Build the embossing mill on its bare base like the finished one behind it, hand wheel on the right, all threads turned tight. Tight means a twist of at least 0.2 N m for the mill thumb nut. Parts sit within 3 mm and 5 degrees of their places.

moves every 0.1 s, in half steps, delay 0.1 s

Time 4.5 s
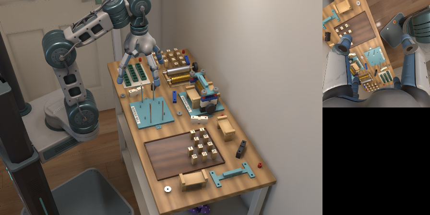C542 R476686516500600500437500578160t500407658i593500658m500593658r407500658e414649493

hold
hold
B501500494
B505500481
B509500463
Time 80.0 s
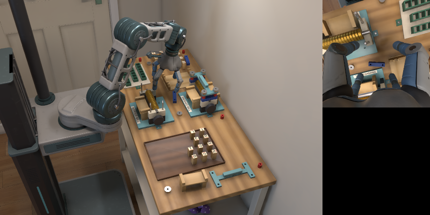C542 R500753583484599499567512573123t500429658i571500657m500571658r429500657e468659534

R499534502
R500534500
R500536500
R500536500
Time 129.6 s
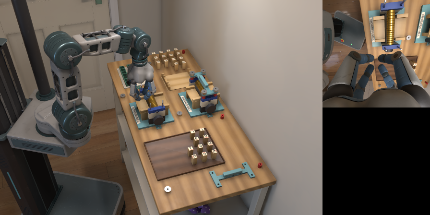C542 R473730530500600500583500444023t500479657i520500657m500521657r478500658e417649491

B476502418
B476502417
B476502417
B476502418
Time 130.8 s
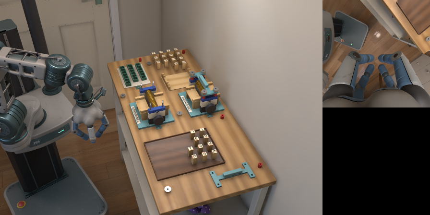C542 R429730475500600500525500403024t500479657i521500657m500522657r479500658e361649483

B485502448
B487501453
B488501460
R502500501 B490501465
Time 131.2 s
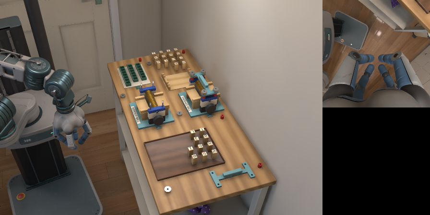C542 R415730468501600500510500401023t500479657i521500657m500522657r479500658e348649487

B492501471
R502500501 B495501478
B496501485
R502500501 B498501492
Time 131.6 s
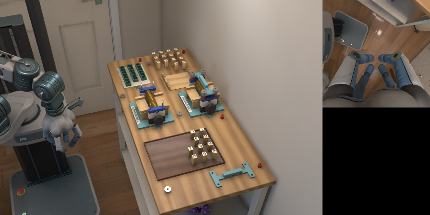C542 R408730466500600500503500400023t500479657i521500657m500522657r479500658e342649490

B497501497
B492501499
B483501499
B474501502
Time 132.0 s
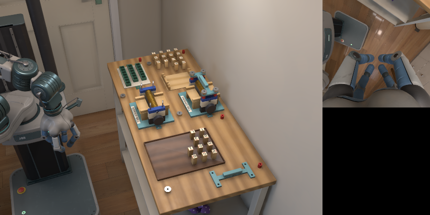C542 R406730467500600500501500400023t500479657i521500657m500522657r479500658e340649491

B465501506
B457500509
B451500509
B445499508
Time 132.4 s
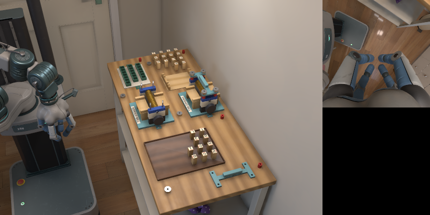C542 R401730479500600500500500400023t500479657i521500657m500522657r479500658e335649505

B440499507
B435499506
B432499505
B431498505
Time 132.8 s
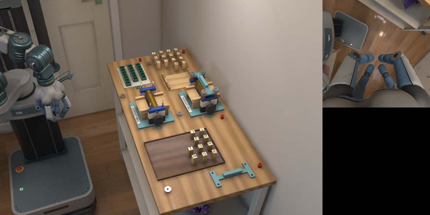C542 R391730507500600500500500400023t500479657i521500657m500522657r479500658e326649529

R500500500 B431498504
B431498501
B432499499
B435499499
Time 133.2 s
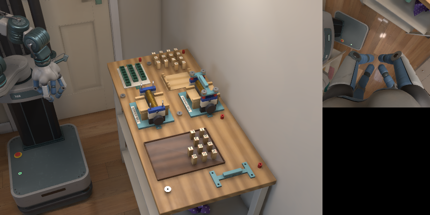C542 R381730536500600500501500400023t500479657i521500657m500522657r479500658e316649558

B439499499
B444499499
B450499498
B457499497
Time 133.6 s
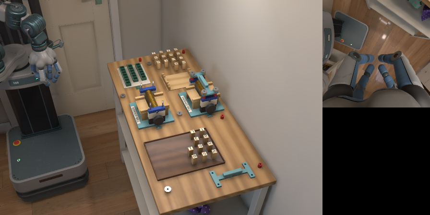C542 R372730561500600500501500400023t500479657i521500657m500522657r479500658e307649583

B465499497
B473499497
B481499498
B490499498
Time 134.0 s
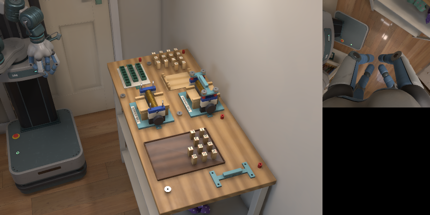C542 R367730574500600500501500400023t500479657i521500657m500522657r479500658e301649598

hold
hold
hold
hold
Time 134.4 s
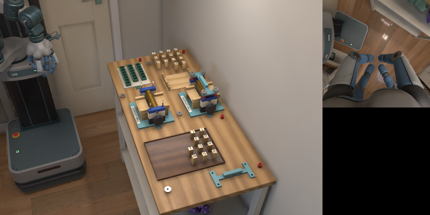C542 R366730575500600500501500400023t500479657i521500657m500522657r479500658e300649600

B500500500
B501500503
B504500510
B506500519
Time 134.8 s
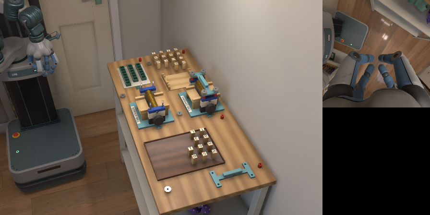C542 R366730575500600500501500400023t500479657i521500657m500522657r479500658e300649600

B509500527
B511500534
R502500501 B514501540
B516501547
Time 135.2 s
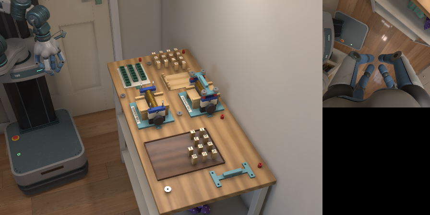C542 R374730577500600500509500400023t500479657i521500657m500522657r479500658e305649597

B518501552
B520501558
B522501564
B523502569
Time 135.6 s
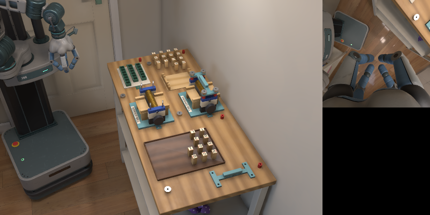C542 R387730582500600500522500403023t500479657i521500657m500522657r479500658e317649592

B525502574
B526502577
R502500501 B528502579
B529503582
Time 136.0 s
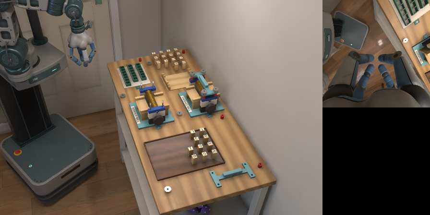C542 R408730594500600500545500411023t500479657i521500657m500522657r479500658e335649588

B529503584
B529503585
B530503584
B530503584
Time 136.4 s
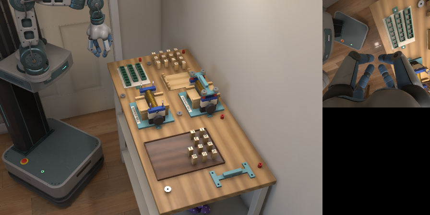C542 R426730613500600500566500425023t500479657i521500657m500522657r479500658e357649588

B530503583
B529503581
B528503579
B527503576
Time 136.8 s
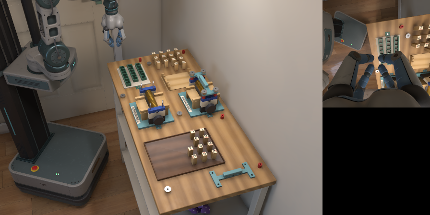C542 R439730636500600500583500444023t500479657i521500657m500522657r479500658e379649594

B527503572
B525502568
B523502564
R498500499 B522502561
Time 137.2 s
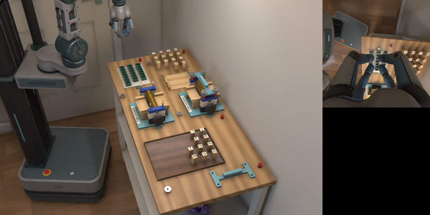C542 R446730657500600500593500464023t500479657i521500657m500522657r479500658e396649603

B520502557
B518502551
B516502545
B514502539
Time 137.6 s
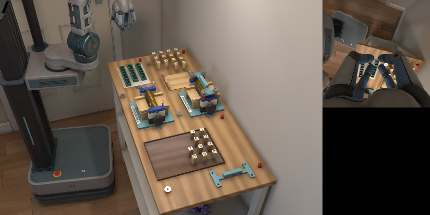C542 R447730674500600500598500480023t500479657i521500657m500522657r479500658e408649613

R501500498 B511501532
B509501525
B506501519
B504501513
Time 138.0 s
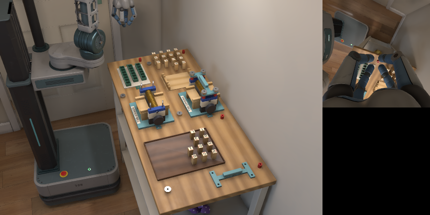C542 R447730682500600500599500488023t500479657i521500657m500522657r479500658e414649620

R501500498
hold
hold
hold
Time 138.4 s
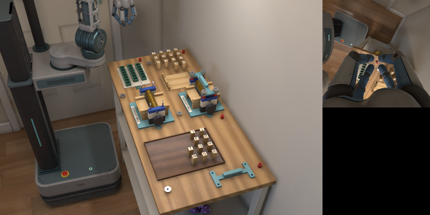C542 R447730684500600500600500490023t500479657i521500657m500522657r479500658e415649621

hold
R508516490500504500500t500498500i502500500m500501500r499500500 B500500500
R520534478500510500500
R534558464500516500500
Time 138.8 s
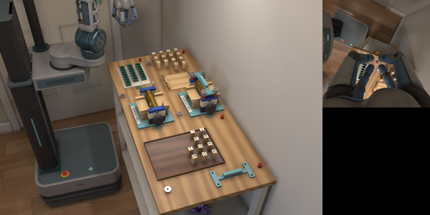C542 R448732683500600500599500489025t500478657i522500657m500522657r478500658e415649621

R543572457500520500500r499500500
R548582450500522500500
R549586447500522500500
R547582448500522500500
